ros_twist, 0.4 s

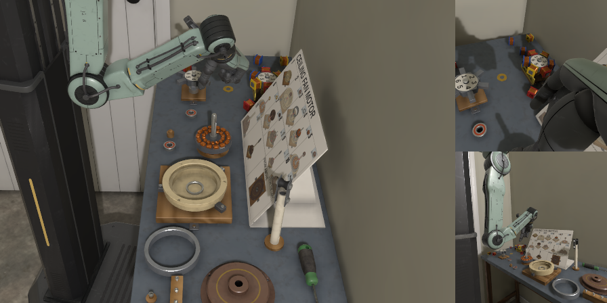R 308 177 195, -37 13 -92, 60 79 -13, 42, tips 19 14 149, 20 98 150, 8 52 90, -13 48 80. Base. Camera 506 -1028 1019, -9 74 -66, 98 17 5

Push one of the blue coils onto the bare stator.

twist: {linear: {x: 0.034, y: 0.200, z: -0.035}, angular: {x: -0.04, y: -0.14, z: 0.15}}
gripper: {position: 0.026}
thumb: {thumb_x: 0.002, thumb_y: 0.025, thumb_z: -0.002}
index: {index_x: 0.003, index_y: -0.024, index_z: -0.002}
middle: {middle_x: 0.000, middle_y: 0.000, middle_z: -0.002}
ring: {ring_x: 0.000, ring_y: 0.000, ring_z: -0.003}
cmd_vel: {linear: {x: 0.000, y: 0.000}, angular: {z: 0.000}}
